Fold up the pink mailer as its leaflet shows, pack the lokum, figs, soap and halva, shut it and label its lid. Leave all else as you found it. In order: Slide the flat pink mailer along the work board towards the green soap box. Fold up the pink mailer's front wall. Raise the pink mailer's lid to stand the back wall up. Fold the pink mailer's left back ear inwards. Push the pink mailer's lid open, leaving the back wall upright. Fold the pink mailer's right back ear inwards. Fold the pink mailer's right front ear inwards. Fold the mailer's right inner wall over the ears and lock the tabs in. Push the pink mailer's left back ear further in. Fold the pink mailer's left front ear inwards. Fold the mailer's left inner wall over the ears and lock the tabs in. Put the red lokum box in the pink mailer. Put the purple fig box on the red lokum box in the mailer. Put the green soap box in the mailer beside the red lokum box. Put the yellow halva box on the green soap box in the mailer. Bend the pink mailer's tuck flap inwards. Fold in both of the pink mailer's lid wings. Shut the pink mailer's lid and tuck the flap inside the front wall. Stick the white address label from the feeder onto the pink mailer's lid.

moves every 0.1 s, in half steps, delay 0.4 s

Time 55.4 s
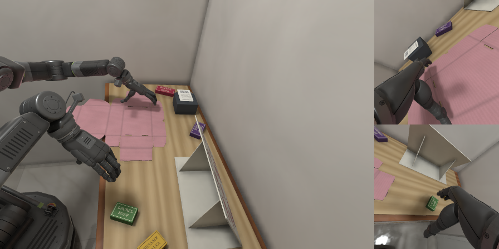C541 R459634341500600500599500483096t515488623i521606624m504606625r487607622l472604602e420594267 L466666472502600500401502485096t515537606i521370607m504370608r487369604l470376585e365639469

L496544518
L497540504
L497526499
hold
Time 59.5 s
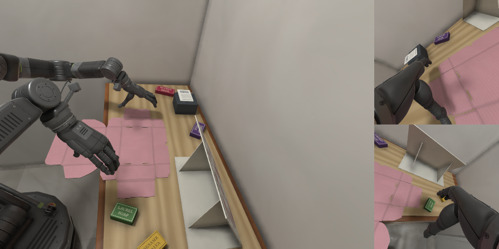C541 R458623341501600500599499483096t515488623i521606624m504606625r487607622l472604602e415576267 L469653446502600500403502474096t515537606i521370607m504370609r487369604l470376585e375631465

R499462498e489454506 L499460498e499464494
R499460498e489450506 L499456498500500500500e501462493
R499458498e489446506 L499458498e499460494
R498464496e489450506 L499464498e497462495
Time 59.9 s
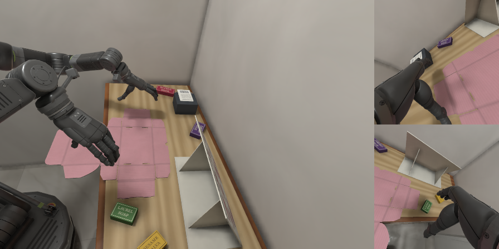C541 R459613341501600500599499483096t515488623i521606624m504606625r487607622l472604602e412565268 L469644446502600500403502474096t515537606i521370607m504370609r487369604l470376585e375623464

R498476496501500502500e494462506 L499476498e496472493
R499492498e497480504 L496490497501500502500e497488495
R499498498
L499498498
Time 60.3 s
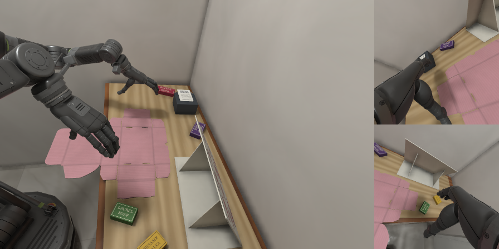C541 R459605341501600500599499483096t515488623i521606624m504606625r487607622l472604602e410554269 L470636446502600500403502474096t515537606i521370607m504370609r487369604l470376585e375615463

hold
hold
hold
R497498499
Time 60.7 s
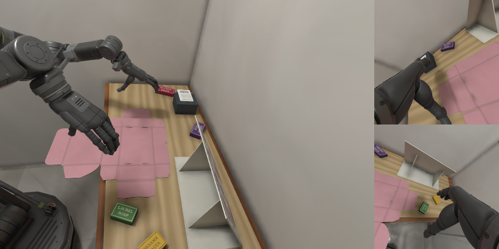C541 R459604341499600500599501483096t515488623i521606624m504606625r487607622l472604602e409552269 L470635446501600500403501474096t515537606i521370607m504370609r487369604l470376585e375614462

R494502506505500502500
R487510514513500507500
R479516525523502513500e503514496
R473520535530504518500e502514495
R463522545539504522500e501518490
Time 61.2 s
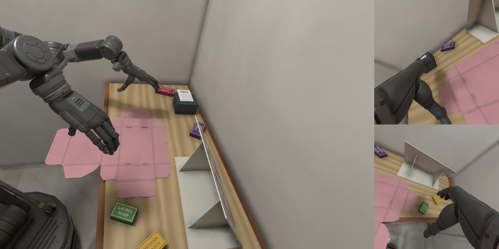C541 R459604342499600501599501483096t515488623i521606624m504606625r487607622l472604602e409552269 L470634446501600501403501474096t515537606i521370607m504370609r487369604l470376585e375614462

R454520554547508529500e503528485
R448514564556512536500e502532483
R442508570561516542500e502540483
R441494572568520550500e500544479
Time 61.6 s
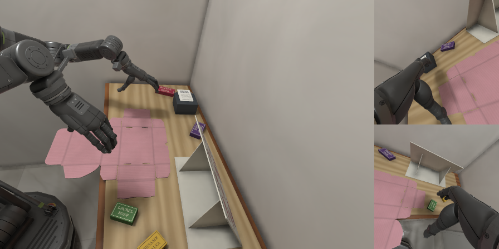C541 R454608348490598518598513482096t515488623i521606624m504606625r487607622l472604602e410556267 L470635446501600501403501474096t515537606i521370607m504370609r487369604l470376585e375614462

R441474572572526557500e499542480
R446460568576532566500e497550477
R455444560578536574500e495556478
R473428546580540582500e492560477
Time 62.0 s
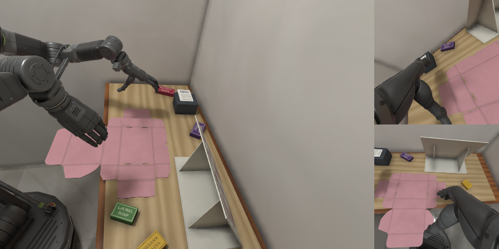C541 R443610364470577556588545485096t515488623i521606624m504606625r487607622l472604602e410563264 L470634446501600500403501474096t515537606i521370607m504370609r487369604l470376585e375614462

R493418529580544589500e489560476
R516416509580548598500e486562474
R537420489579548605500e483562473
R546434475579546609500e482570483
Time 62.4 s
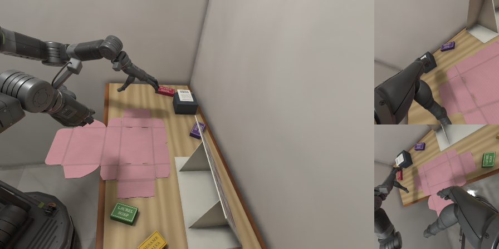C541 R433596381467509594549587508096t515488623i521606624m504606625r487607622l472604602e409574259 L470634446501600501403502474096t515537606i521370607m504370609r487369604l470376585e375613462

R547456465577542613500e479574486
R547480457574538617500
R548510449572536618500
R545538444568536618500
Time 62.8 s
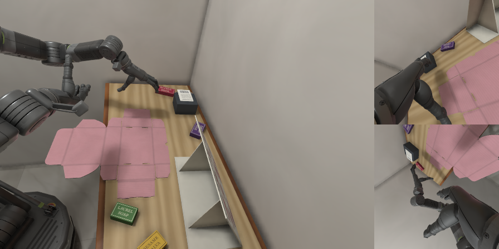C541 R440580381509453588499588547096t515488623i521606624m504606625r487607622l472604602e405586254 L470634446501600500403501474096t515537606i521370607m504370609r487369604l470376585e375614462

R533564444565536617500
R510582451560532615500e469570505
R484596466557528610500e467568511
R460600476551524604500e465564514
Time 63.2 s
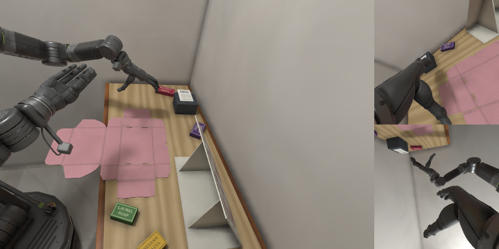C541 R452578370573452548464533588096t515488623i521606624m504606625r487607622l472604602e400601252 L470634446501600500403501474096t515537606i521370607m504370609r487369604l470376585e375614462

R443600483545524601500e462564518
R431598485538522596500e462560518
R420594486530522590500e464554517
R416584488524520582500e466548516
